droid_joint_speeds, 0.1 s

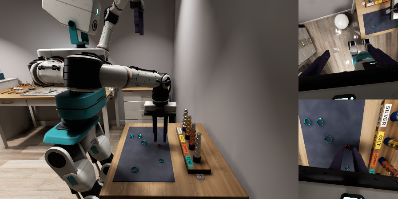R joints 96 38 -106 96 94 -78 -33, 481 -181 43, 0 0 -100, 100 1 0, 30. L joints 168 20 -130 70 155 -115 38, 340 180 514, 0 0 -100, 0 -100 0, 128. Torso joints 361. Base. Camera 511 -769 420, -12 94 -31, 99 12 -2

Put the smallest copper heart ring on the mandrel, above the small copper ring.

[0.00, 0.00, -0.01, 0.04, -0.04, 0.01, -0.04, 0.77, 0.00, 0.00, 0.00, 0.00, 0.00, 0.00, 0.00, 0.00, 0.000, 0.000, 0.000, 0.00]
